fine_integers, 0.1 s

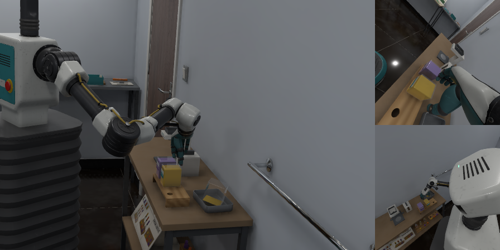R 410 -360 151, 8 -4 -100, 50 86 1, 65, tips 15 7 125, 21 87 125, 4 87 125, -13 88 122, -27 88 109. Base. Camera -830 -1552 751, 71 66 -26, 70 -71 8
40966,-36050,15132,7986,29492,-269,6537,1465,666,12451,2094,8714,12538,401,8692,12515,-1291,8756,12188,-2733,8831,10949,0,0,0

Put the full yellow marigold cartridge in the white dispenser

40429,-34750,14772,7253,29565,-318,6530,1454,691,12452,2090,8712,12551,406,8748,12515,-1293,8751,12193,-2716,8883,10952,-6,-4,-2
